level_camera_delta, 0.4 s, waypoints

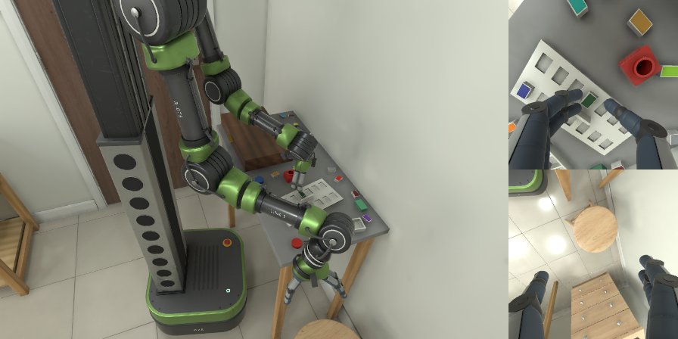R 177 813 380, 22 97 -14, 97 -20 9, 126, tips 0 -75 146, 12 74 147, -12 74 147. L 189 843 826, -3 100 -3, 40 4 91, 31, tips 0 24 145, 12 -23 146, -12 -24 147. Base. Camera 1700, 1 68 73, 100 -2 0

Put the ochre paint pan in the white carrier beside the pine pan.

R500500500500500500500t500500500i500500500m500500500 L488498513492437491501t500500500i500500500m500500500 B500500500
